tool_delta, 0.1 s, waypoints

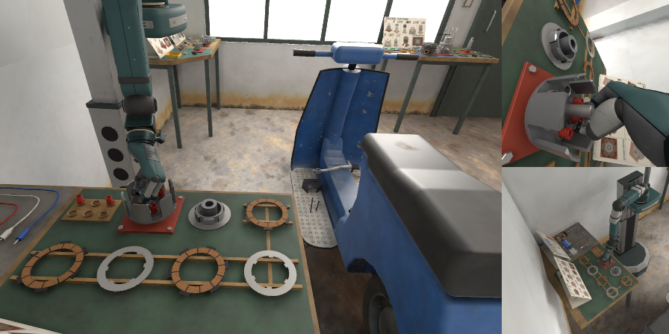R -247 437 494, -38 84 -40, 73 1 -68, 7, tips 15 30 124, 16 60 126, 7 44 66. Base. Camera 499, 2 55 83, 100 -3 0

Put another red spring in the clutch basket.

R500500500501499501505t500499500i499506500m500501503 B500500500
